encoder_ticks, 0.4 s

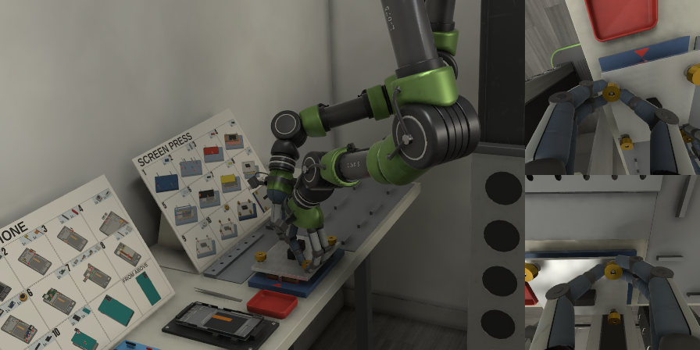R joints -25 -1 77 41 -66 96, 394 -4 863, -1 0 -100, 8 -100 0, 14, tips 0 -18 144, 12 12 145, -12 16 146. L joints -32 -30 100 -15 -32 -157, 278 116 865, -1 0 -100, 95 -32 -1, 14, tips 0 17 144, 12 -16 147, -12 -13 145. Torso joints 843. Base. Camera -354 1346 1599, 47 -80 -36, -87 -48 -8
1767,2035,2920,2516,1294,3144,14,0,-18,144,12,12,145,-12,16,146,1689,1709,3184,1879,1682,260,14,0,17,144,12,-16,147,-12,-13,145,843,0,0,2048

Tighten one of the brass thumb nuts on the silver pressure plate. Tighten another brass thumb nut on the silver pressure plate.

1765,2033,2922,2515,1294,3149,0,0,0,137,12,4,142,-12,-7,134,1691,1709,3183,1882,1683,256,22,0,21,144,12,-20,146,-12,-17,146,843,0,0,2048
